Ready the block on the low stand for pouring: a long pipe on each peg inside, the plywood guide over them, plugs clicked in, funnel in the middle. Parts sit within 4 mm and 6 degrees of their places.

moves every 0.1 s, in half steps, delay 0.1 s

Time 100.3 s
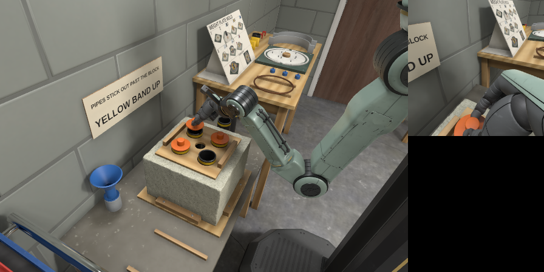C539 R500635441442580511522502598008t521537648i521574650m508554576r486552567e593648386

R500530500
R500532500
R502536499
R500544500t501533487
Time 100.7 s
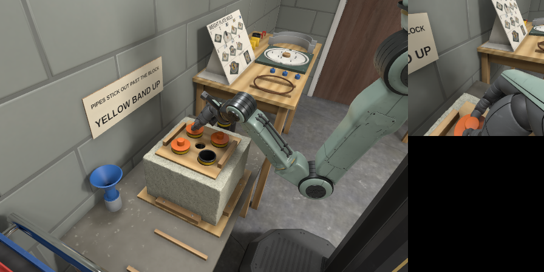C539 R500639441440579511522502598009t523536648i522573649m508554576r486552567e596648385

R496546501
R496546501
R496538499495500493500
R496524499
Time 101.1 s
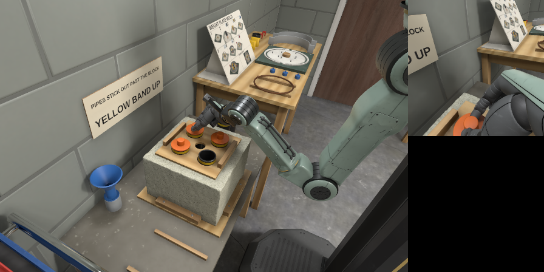C539 R500640441439578512522502598009t525536648i523573649m508554576r486552567e598649384

R496512499
R496500499
R498496501t500519494i502482494
R498496501t502502500i501498500
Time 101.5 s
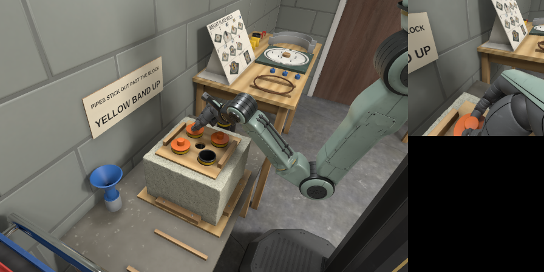C539 R500639441441580511522503598009t522536648i522573649m508554576r486552567e595648385

Rt502499500i501500500
Rt502499500
Ri500500499
Rt501500499i500500499
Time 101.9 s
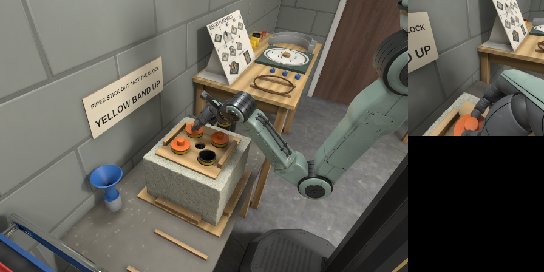C539 R500639441442580510522503598013t523533649i522575649m508554576r486552567e595648385

Rt501497499i500503499
Ri500503500
hold
Rt499499501i499501501m500499504r500498503
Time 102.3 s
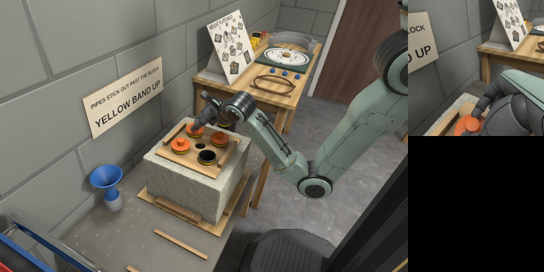C539 R500639441441580510522503598017t524530648i522578649m508554576r486552567e595648385

Rt497500501i499502501m500499507r501497507
Rm500500507r501497508
Rt497501500i499502500m499500507r501498508
R502492499t498497500i499505500m499499506
